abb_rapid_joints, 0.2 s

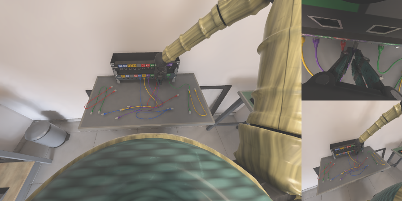R joints 126 18 31 110 -83 -38 87, 744 -106 79, 24 -4 -97, -18 -98 -1, 11. Torso joints 733. Base. Head -3 54. Camera 123 -4 672, 59 -3 -81, -5 -100 0
MoveAbsJ [126.2,18.2,31.4,110.0,-82.6,-38.3,87.2], vmax, fine, tool0;
g_MoveTo 11.4;
Set_torso [732.6];
Set_base [0.0,0.0,0.0];
Set_head [-2.8,53.9];

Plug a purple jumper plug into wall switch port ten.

MoveAbsJ [125.4,19.6,32.6,108.9,-79.3,-39.6,81.7], vmax, fine, tool0;
g_MoveTo 0.4;
